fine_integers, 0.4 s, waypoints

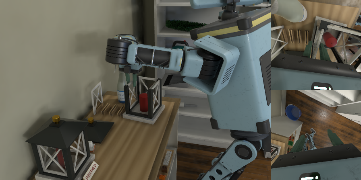R 301 -503 338, 0 0 -100, -50 -87 0, 77. L 484 206 180, -1 0 -100, -96 -30 1, 26. Base. Camera -411 1116 783, 62 -65 -45, -74 -67 -5
30145,-50271,33818,30332,-8102,64,7666,48352,20550,18018,25261,-18616,-144,2622,0,0,0

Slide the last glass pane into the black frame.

30066,-50277,33863,30332,-8104,80,7666,48828,20844,23285,25252,-18624,-112,2622,-10,1,1
